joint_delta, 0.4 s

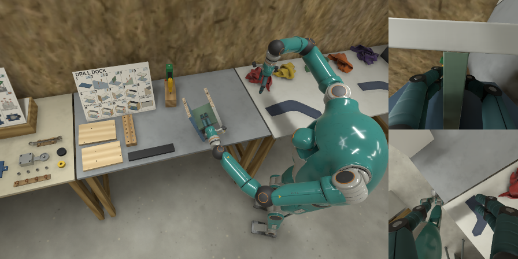R joints 80 82 -43 114 -73 108 -35, 379 -296 313, 0 0 -100, 0 -100 0, 84, tips 0 -51 146, 12 49 147, -12 50 147. L joints 56 18 -41 63 -49 20 115, 638 -105 169, 50 -86 -1, -32 -18 -93, 9, tips 0 15 144, 12 -11 146, -12 -11 146. Torso joints 484. Base. Camera 561 758 1235, 9 -58 -81, -97 -24 7

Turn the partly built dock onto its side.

R499500499501500499500501t500500500i500500500m500500500 L491479533479474524394491t500461473i500534479m500533479 B500500500
